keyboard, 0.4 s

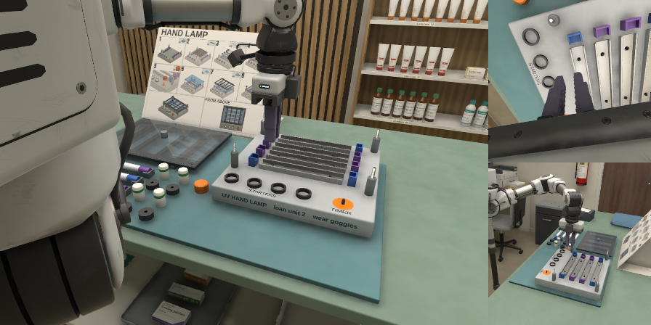R 56 256 588, 0 100 0, 37 -1 93, 14. Base. Camera 394, 0 48 88, 100 -1 0

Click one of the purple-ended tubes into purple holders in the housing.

> a88 f1 w21 z7
